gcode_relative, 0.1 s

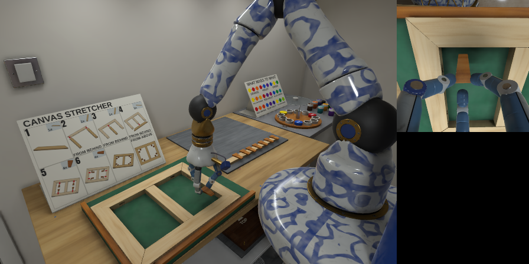R 401 134 865, 2 1 -100, 47 88 2, 22, tips 0 -20 146, 18 11 147, -13 7 145. Base. Camera -52 533 1325, 69 -59 -42, -66 -75 -2

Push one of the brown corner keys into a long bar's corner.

G91 G1 X-0.1 Y0.3 Z-0.6 A0.1 B0.1 C0.1 S6.8
